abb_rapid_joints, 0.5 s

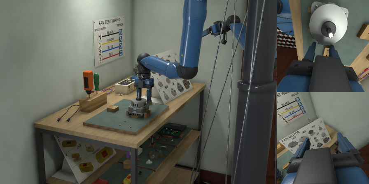R joints -1 -14 144 -1 -65 1, 496 -214 403, 91 0 -42, -1 -100 0, 94. L joints 9 -2 97 0 -95 116, 422 272 86, 0 0 -100, 82 58 0, 47. Torso joints 817. Base. Camera -1265 1230 713, 84 -46 -29, -48 -88 0
T_ROB_R: MoveAbsJ [-0.6,-14.3,144.5,-0.8,-64.9,0.8], vmax, fine, tool0;
T_ROB_R: g_MoveTo 94.0;
T_ROB_L: MoveAbsJ [9.4,-1.6,96.9,0.0,-95.3,115.7], vmax, fine, tool0;
T_ROB_L: g_MoveTo 46.8;
Set_torso [817.1];
Set_base [0.0,0.0,0.0];

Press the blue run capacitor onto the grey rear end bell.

T_ROB_R: MoveAbsJ [-0.6,-14.4,144.6,-0.9,-64.9,0.9], vmax, fine, tool0;
T_ROB_L: MoveAbsJ [2.2,3.3,105.6,-0.1,-108.6,122.8], vmax, fine, tool0;
T_ROB_L: g_MoveTo 93.7;
Set_base [-0.1,0.0,0.0];
